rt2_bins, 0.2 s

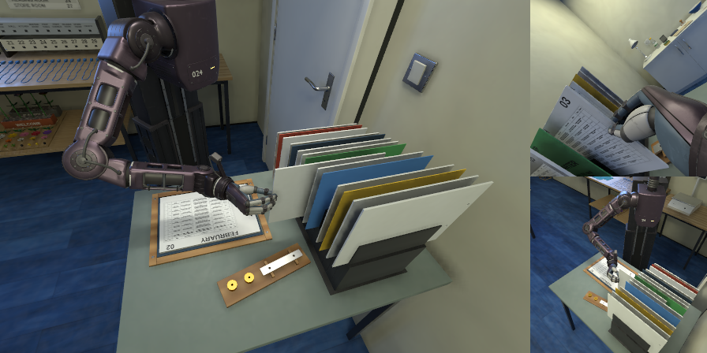R 501 -161 199, 70 71 4, 71 -71 0, 0, tips 12 33 105, 17 45 105, 4 45 105, -11 45 103, -23 41 92. Base. Camera 703 -518 660, -39 61 -70, 81 59 6

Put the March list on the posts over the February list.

0 127 127 128 128 128 128 244 127 119 130 127 134 129 128 132 128 128 132 129 128 130 128 128 128 128
